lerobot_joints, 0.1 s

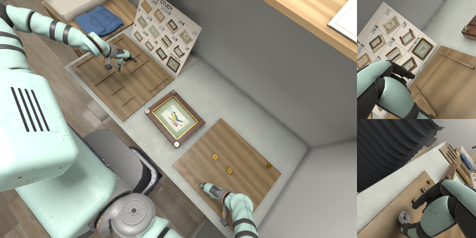R joints 70 102 -109 109 159 -52 -102, 294 -394 39, 0 0 -100, -6 100 0, 19, tips 12 17 105, 13 61 106, 6 36 62. L joints 80 94 -86 130 69 -54 77, 449 287 160, 0 0 -100, -98 18 0, 60, tips 13 10 103, 13 -89 104, 5 -36 62. Torso joints 250. Base. Camera 183 -228 871, 31 18 -93, 68 -73 8
{"right_j1.pos": 70.2, "right_j2.pos": 101.6, "right_j3.pos": -108.7, "right_j4.pos": 109.5, "right_j5.pos": 159.3, "right_j6.pos": -51.5, "right_j7.pos": -102.0, "right_grip.pos": 23, "right_thumb_x.pos": 12.2, "right_thumb_y.pos": 17.3, "right_thumb_z.pos": 104.6, "right_index_x.pos": 12.7, "right_index_y.pos": 60.6, "right_index_z.pos": 105.6, "right_middle_x.pos": 5.6, "right_middle_y.pos": 36.4, "right_middle_z.pos": 61.9, "left_j1.pos": 80.2, "left_j2.pos": 94.0, "left_j3.pos": -86.1, "left_j4.pos": 129.8, "left_j5.pos": 69.1, "left_j6.pos": -53.7, "left_j7.pos": 76.6, "left_grip.pos": 75, "left_thumb_x.pos": 12.9, "left_thumb_y.pos": 10.2, "left_thumb_z.pos": 103.4, "left_index_x.pos": 13.1, "left_index_y.pos": -89.4, "left_index_z.pos": 103.7, "left_middle_x.pos": 5.4, "left_middle_y.pos": -36.3, "left_middle_z.pos": 62.4, "t1.pos": 250.2, "forward.pos": 0.0, "left.pos": 0.0, "turn_left.pos": 0.0}

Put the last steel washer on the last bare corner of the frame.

{"right_j1.pos": 69.8, "right_j2.pos": 101.1, "right_j3.pos": -108.7, "right_j4.pos": 109.1, "right_j5.pos": 159.4, "right_j6.pos": -51.0, "right_j7.pos": -102.4, "right_grip.pos": 23, "right_thumb_x.pos": 12.1, "right_thumb_y.pos": 17.5, "right_thumb_z.pos": 104.6, "right_index_x.pos": 12.5, "right_index_y.pos": 61.2, "right_index_z.pos": 105.6, "right_middle_x.pos": 5.6, "right_middle_y.pos": 36.4, "right_middle_z.pos": 62.0, "left_j1.pos": 80.2, "left_j2.pos": 93.9, "left_j3.pos": -86.1, "left_j4.pos": 129.8, "left_j5.pos": 69.1, "left_j6.pos": -53.7, "left_j7.pos": 76.6, "left_grip.pos": 75, "left_thumb_x.pos": 13.6, "left_thumb_y.pos": 10.0, "left_thumb_z.pos": 103.6, "left_index_x.pos": 13.1, "left_index_y.pos": -89.3, "left_index_z.pos": 103.5, "left_middle_x.pos": 5.4, "left_middle_y.pos": -36.3, "left_middle_z.pos": 62.9, "t1.pos": 250.2, "forward.pos": 0.3, "left.pos": 0.0, "turn_left.pos": 0.0}
